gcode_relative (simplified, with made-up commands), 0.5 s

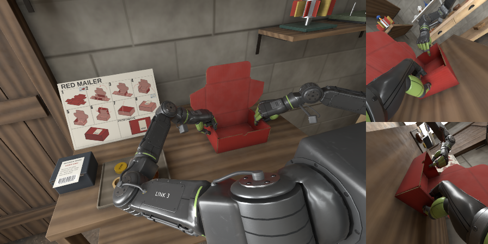R 483 -105 891, 42 16 -89, 12 97 23, 0, tips 12 36 123, 17 55 124, 7 46 61, -10 43 56, -22 42 51. L 487 116 903, 3 -39 -92, -8 92 -40, 0, tips 13 -39 122, 16 -57 124, 7 -45 63, -11 -43 56, -22 -42 51. Base. Camera -64 351 1379, 80 -17 -57, -26 -96 -8

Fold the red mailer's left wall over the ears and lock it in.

T1 G91 G1 X-0.4 Y0.3 Z0.3
T2 G91 G1 X-1.1 Y-1.8 Z-10.9 A8.1 B-10.6 C3.1 S0.0
T2 M100 (thumb) -2.6 10.6 6.8
T2 M100 (index) -2.3 -9.6 6.4
T2 M100 (middle) 0.0 0.1 -1.0
